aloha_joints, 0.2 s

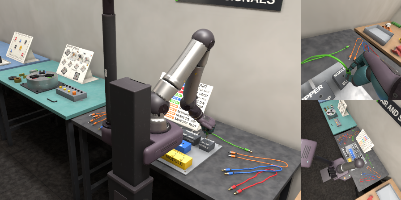R joints 14 43 19 133 53 -47 10, 450 -45 925, 29 14 -95, 46 -89 1, 3, tips 16 33 124, 16 57 126, 7 45 63, -10 43 55, -22 42 50. Torso joints 784. Base. Camera -819 -749 1726, 68 61 -40, 67 -74 2
[0.252, 0.752, 0.339, 2.323, 0.922, -0.819, 0.178, 0.03, 0.016, 0.033, 0.124, 0.016, 0.057, 0.126, 0.007, 0.045, 0.063, -0.010, 0.043, 0.055, -0.022, 0.042, 0.050, 0.784, 0.000, 0.000, 0.000]

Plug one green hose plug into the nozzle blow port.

[0.360, 0.884, 0.363, 2.371, 0.555, -1.015, 0.519, 0.00, 0.018, 0.051, 0.118, 0.019, 0.039, 0.119, 0.007, 0.045, 0.062, -0.010, 0.043, 0.056, -0.022, 0.042, 0.051, 0.784, 0.000, 0.000, 0.000]
